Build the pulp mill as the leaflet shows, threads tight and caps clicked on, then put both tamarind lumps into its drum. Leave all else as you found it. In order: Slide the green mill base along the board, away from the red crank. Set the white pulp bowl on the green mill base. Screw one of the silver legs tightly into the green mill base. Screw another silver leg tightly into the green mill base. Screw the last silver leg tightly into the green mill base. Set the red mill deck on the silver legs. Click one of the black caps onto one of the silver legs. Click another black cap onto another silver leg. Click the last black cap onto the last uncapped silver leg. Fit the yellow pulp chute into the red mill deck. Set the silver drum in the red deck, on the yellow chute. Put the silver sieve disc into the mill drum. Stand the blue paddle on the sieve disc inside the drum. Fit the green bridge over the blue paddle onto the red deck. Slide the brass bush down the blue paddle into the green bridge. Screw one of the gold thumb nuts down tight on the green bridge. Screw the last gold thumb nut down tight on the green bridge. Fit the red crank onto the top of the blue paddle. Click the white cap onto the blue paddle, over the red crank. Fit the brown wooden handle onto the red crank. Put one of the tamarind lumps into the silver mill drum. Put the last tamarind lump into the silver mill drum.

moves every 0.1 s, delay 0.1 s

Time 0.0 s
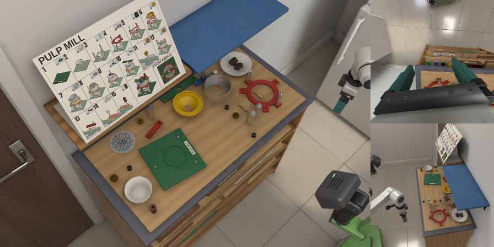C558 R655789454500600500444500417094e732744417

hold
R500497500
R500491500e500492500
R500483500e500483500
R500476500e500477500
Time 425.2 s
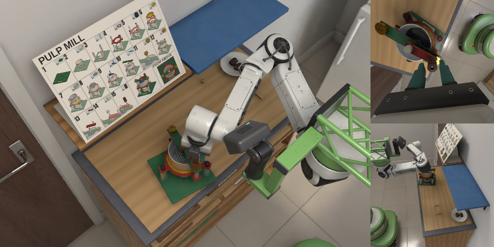C558 R514778390497600503595504468036e575717451

R502496503501500500500
R504499508501499500500
R507504517502497499524
R512509530503496499500
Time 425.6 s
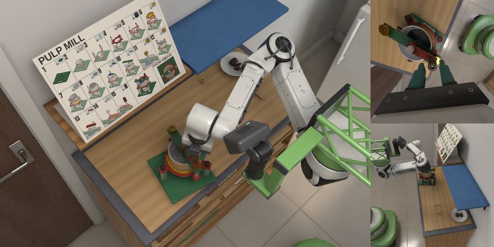C558 R514776392497600504595504469036e577716451

R517513541505494498500e532507512
R521516551506493498500e541508513
R523518556507492498500e545511512
R524520558508491499500e546514510
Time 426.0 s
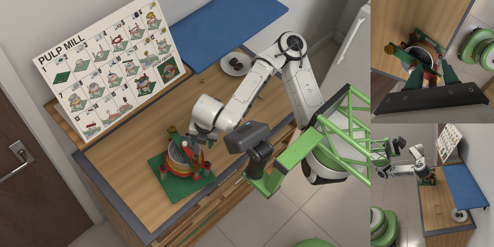C558 R520780405498600508597504476047e589719455

R524519557508491499500e545514507
R523519557508491499500e546513505
R523519557508491499500e544513502
R523519557509491499500e543513500
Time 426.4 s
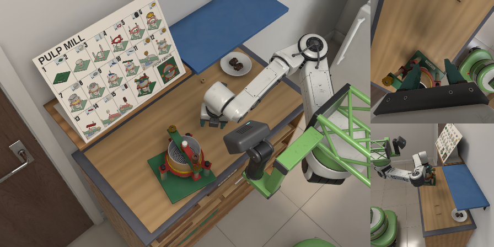C558 R531789432499598520599503490060e609725459

R523518557509490500500e543513497
R524519558510488500500e544513495
R524518557513486501500e543512492
R525518556516483502500e546515489
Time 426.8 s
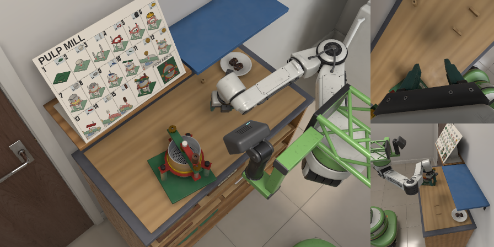C558 R542797456496595531600503506060e627731457

R525519556517481503500e551519486
R525519556516481504500e550522482
R525520555515482505500e550525479
R524519554514483506500e544526477
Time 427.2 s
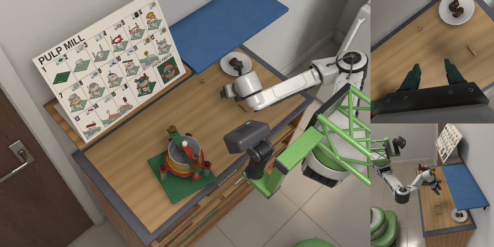C558 R551804476485587547596502528060e647738451

R523518554513484507500
R522520554512485507500
R523519555511485507500
R522519555510486507500
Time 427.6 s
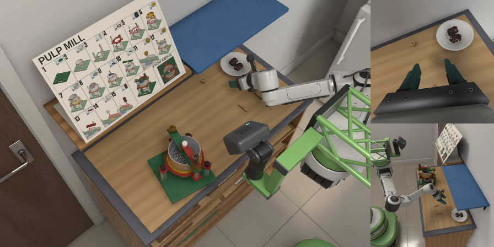C558 R563814502464574557585501553060e662749442

R521518553509487507500
R519518549508488507500
R515514541507491506500
R510510530505494505500
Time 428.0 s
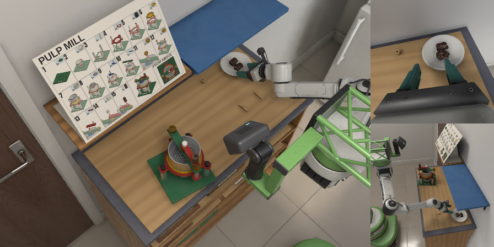C558 R572822523447562557573500568060e666757439

R505506518502496503500
R502502508
hold
hold
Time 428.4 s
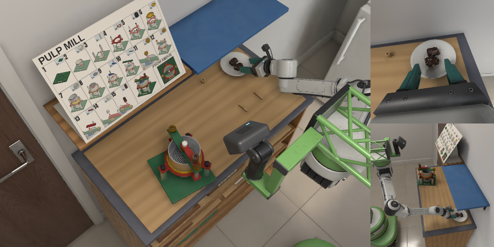C558 R575825532440557556569500573060e663760440

hold
hold
R494504504
R488509508
R485513510
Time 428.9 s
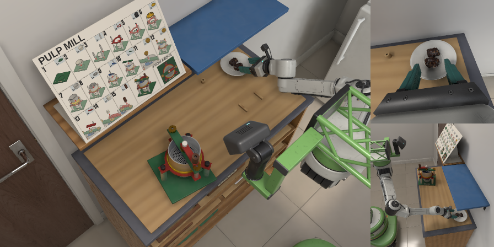C558 R573826533440557556569500573060e662760441

R486513511
R489510510
R492507507
hold
